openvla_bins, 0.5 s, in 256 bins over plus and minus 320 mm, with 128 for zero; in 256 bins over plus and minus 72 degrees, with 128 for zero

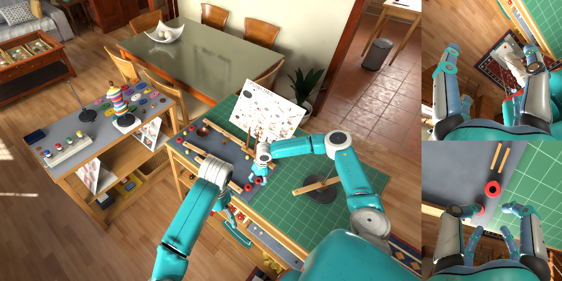R 242 190 1196, 3 66 75, 42 67 -61, 50, tips 0 -32 123, 31 0 123, 0 32 123, -31 0 123. L 17 218 743, 2 65 76, 68 -57 47, 126, tips 0 73 123, 73 0 123, 0 -73 123, -73 0 123. Base. Camera 1133, -2 -65 -76

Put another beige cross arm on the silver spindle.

78 125 136 130 149 154 101 128 128 128 128 128 128 128 128 128 128 128 128 128 128 128 128 128 128 255 128 128 128 128 128 128 128 128 128 128 128 128 128 128 128
